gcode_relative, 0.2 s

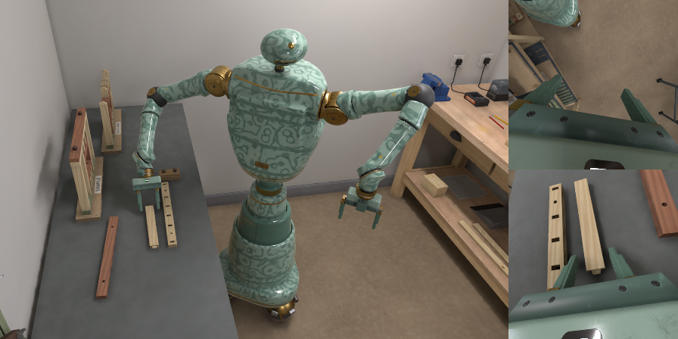R 428 -367 860, 57 42 -71, 60 -80 0, 56. L 310 422 1007, 0 0 -100, 1 100 0, 110. Base. Camera 1488 399 2021, -76 -25 -60, -35 93 7

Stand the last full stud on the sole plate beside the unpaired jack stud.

T1 G91 G1 X0.4 Y0.3 Z-1.8
